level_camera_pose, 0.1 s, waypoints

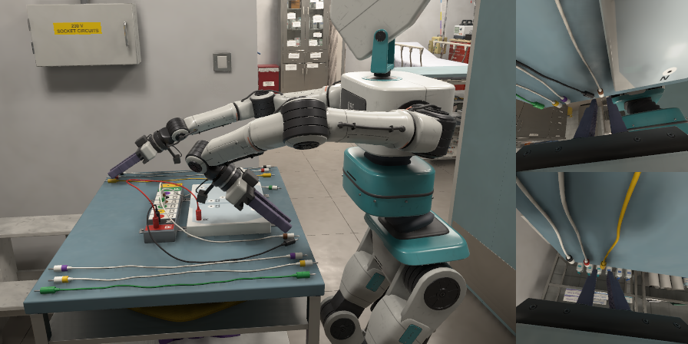R -484 486 1443, -84 53 -6, 7 0 -100, 23. L 58 481 1020, 75 67 -1, 1 0 100, 23. Base. Camera 523, 0 32 95, 100 2 0
R379621611416553494507500400023 L515620505575567499501500600023 B500500500

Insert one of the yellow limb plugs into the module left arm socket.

R379621611416553494508500400023 L514625505574567500500500600023
